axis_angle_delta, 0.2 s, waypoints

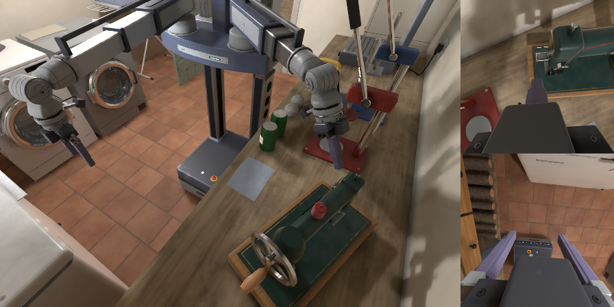R 775 2 145, 0 0 -100, 0 -100 0, 80. L 423 689 181, 18 50 -85, 94 -34 0, 0. Camera 920 654 667, -57 -37 -74, -53 85 -1

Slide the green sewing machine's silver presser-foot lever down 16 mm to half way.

right position: 0.0 0.0 -0.3; rotation: 0.90 -0.43 -0.06 0.1
left position: -0.1 0.0 -0.3
